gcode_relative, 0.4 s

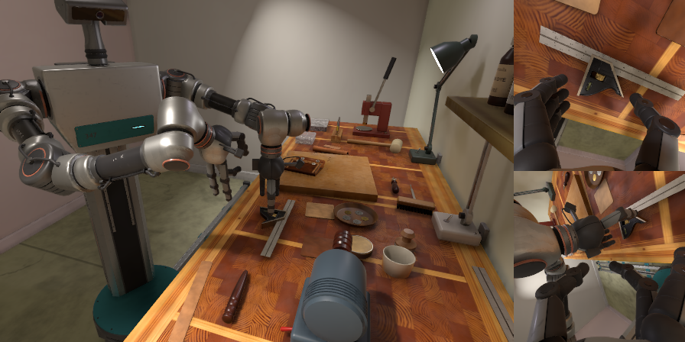R 627 144 219, -14 78 -62, 10 -61 -79, 30, tips 0 -25 145, 23 102 129, 0 23 146, -23 102 129. L 641 245 67, 0 0 -100, 75 -67 0, 94, tips 0 57 145, 23 -55 147, 0 -55 147, -23 -55 147. Base. Camera 1204 -310 512, -68 61 -40, 66 75 0

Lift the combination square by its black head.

T1 G91 G1 X0.0 Y0.0 Z0.0 A0.0 B0.0 C0.0 S29.5
T2 G91 G1 X-0.4 Y1.1 Z-37.9 A-0.4 B0.4 C-0.5 S71.3
T2 M100 (thumb) 0.0 -13.9 0.1
T2 M100 (index) 0.0 11.6 0.0
T2 M100 (middle) 0.0 11.6 0.0
T2 M100 (ring) 0.0 11.6 0.0
